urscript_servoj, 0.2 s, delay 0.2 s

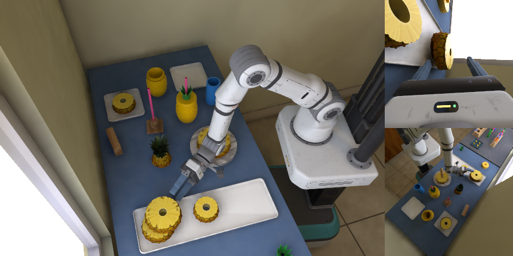R joints -11 47 126 142 69 -86, 600 236 78, 65 72 -25, 16 19 97, 90. Torso joints 479. Camera 583 747 1162, -4 -59 -81, -100 7 0
servoj([-0.1900, 0.8124, 2.1967, 2.4701, 1.2095, -1.4928])
rq_move(47)
set_torso([0.479])

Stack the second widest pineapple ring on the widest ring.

servoj([-0.2303, 0.8395, 2.1258, 2.4999, 1.1703, -1.4682])
